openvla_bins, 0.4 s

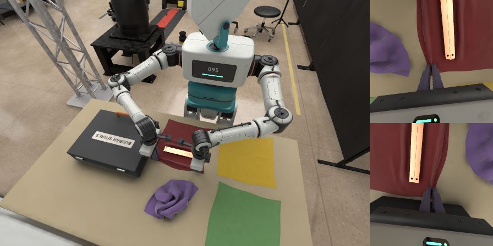R -146 173 838, 2 61 79, -28 76 -58, 7. L 64 222 796, 2 61 79, 27 -76 59, 7. Base. Camera 780, -2 -61 -79

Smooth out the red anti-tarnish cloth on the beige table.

130 125 130 128 127 129 16 129 125 130 128 128 128 16 128 128 128
